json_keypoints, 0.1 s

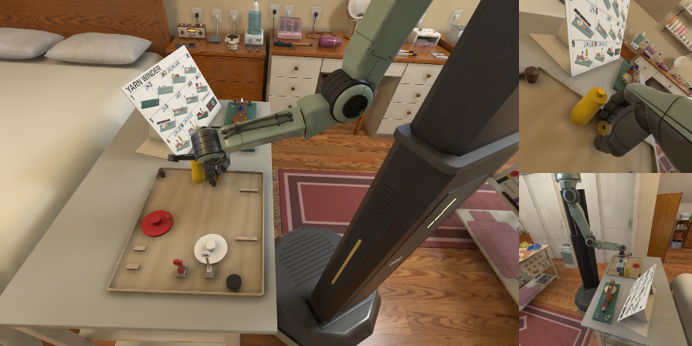R 297 372 26, 0 0 -100, 88 -47 0, 36, tips 19 29 149, 31 84 150, 8 83 150, -13 48 79. Base. Camera -282 526 630, 62 -35 -70, -45 -89 5
{"arm": {"points": [296.9, 371.1, 146.3, 272.7, 384.7, 26.3, 321.7, 358.5, 26.3], "thumb": [19.0, 28.8, 148.9], "index": [30.8, 84.0, 149.7], "middle": [8.4, 83.0, 149.8], "ring": [-13.4, 48.0, 79.4]}, "base": [0.0, 0.0, 0.000]}

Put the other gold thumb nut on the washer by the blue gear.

{"arm": {"points": [297.1, 370.9, 146.2, 276.1, 382.8, 26.2, 318.5, 360.1, 26.2], "thumb": [19.0, 34.8, 148.9], "index": [30.8, 80.0, 149.7], "middle": [8.4, 78.0, 149.8], "ring": [-13.4, 48.0, 78.6]}, "base": [0.1, 0.0, 0.000]}
